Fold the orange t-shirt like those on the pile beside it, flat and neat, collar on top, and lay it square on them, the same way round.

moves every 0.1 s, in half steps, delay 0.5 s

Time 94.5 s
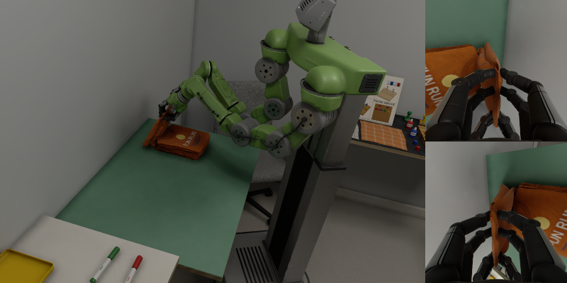C533 R475705636440580501578559479002t517490645i518508644m482508644r482490645e566697599 L467705607448580530422441521003t519512645i518492643m482492644r482510645e553677537

R527518492 L529518490499500496500
R527518490499500496500 L527516490499500496500
R529516490 L527516492499500496500
R529516492499502496500 L529518492499500496500
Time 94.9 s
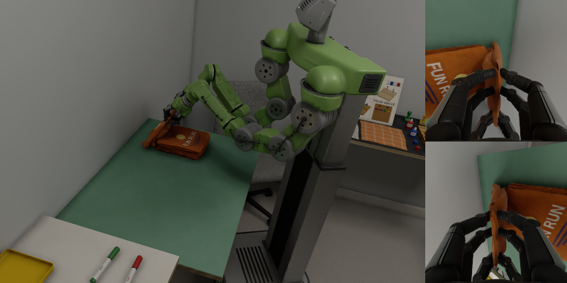C533 R481709635442581500580557479002t517490645i518508644m482508644r482490645e571698596 L473709605450582529420443522003t519512645i518492643m482492644r482510645e557680535

R527516492 L529518490
R527516492498500496500 L527516490498502496500
R527518492 L525516493
R525516493499500496500 L525516493499500496500
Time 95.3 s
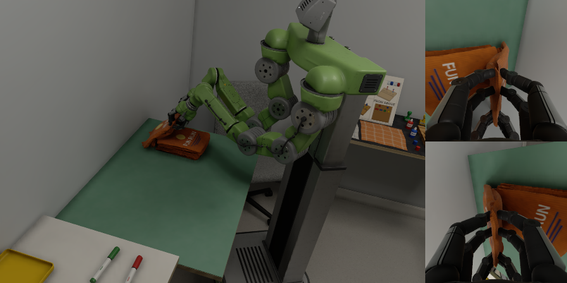C533 R488714633444583500581555478002t517490645i518508644m482509644r482490645e576699593 L479714603452583529419446522003t519512645i518492643m482492644r482510645e560684532

R527516490 L527518490
R525516493500500498500 L527514492500500498500
R525516493500500498500 L527514492499502496500
R525514493499500496500 L525514493
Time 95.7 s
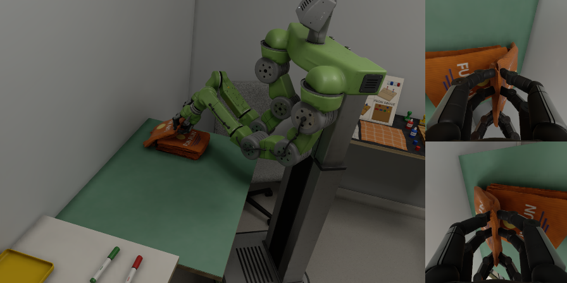C533 R492717632446584499582553478002t517490645i518508644m482509644r482490645e580699589 L484717602454584528418448523003t519512645i518492643m482492644r482510645e564686530

R525514493 L523514493498500498500
R523514493498500498500 L523514493498500498500
R523514493 L523514493499500496500
R523512493499502496500 L523512493
